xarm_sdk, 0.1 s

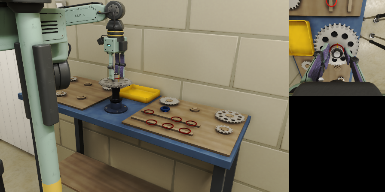R 566 11 158, 0 0 -100, -100 -1 0, 40. Base. Camera -208 -580 424, 81 47 -35, 51 -86 3
arm.set_servo_cartesian([565.8, 11.1, 158.3, 179.9, 0.0, -89.4])
arm.set_gripper_position(281)
base.move(0.0, 0.0, 0.0)

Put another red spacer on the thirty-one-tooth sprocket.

arm.set_servo_cartesian([565.8, 11.1, 147.3, 179.9, 0.1, -89.4])
arm.set_gripper_position(255)
